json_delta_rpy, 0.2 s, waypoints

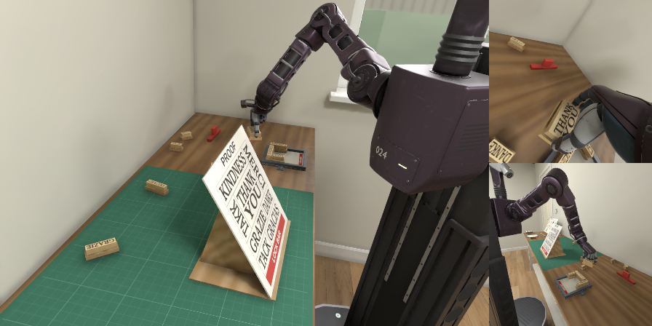R 197 -568 908, 0 0 -100, -17 -99 0, 42, tips 13 1 105, 12 74 105, 5 37 56, -8 35 50, -18 34 45. Base. Camera 610 431 1363, -31 -82 -48, -94 32 7

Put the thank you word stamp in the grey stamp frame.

{"arm": {"position": {"x": -55.3, "y": 21.6, "z": -16.6}, "rotation": {"roll": 0.4, "pitch": 0.3, "yaw": -9.0}, "grip": 0.33, "thumb": {"thumb_x": 0.0, "thumb_y": 6.5, "thumb_z": 0.2}, "index": {"index_x": 0.8, "index_y": -6.1, "index_z": 0.6}, "middle": {"middle_x": 0.0, "middle_y": 0.1, "middle_z": 0.0}, "ring": {"ring_x": -0.1, "ring_y": -0.3, "ring_z": 0.3}, "little": {"little_x": 0.3, "little_y": 0.0, "little_z": 0.1}}, "base": {"forward": -0.1, "left": 0.1, "turn_left": 0.0}}
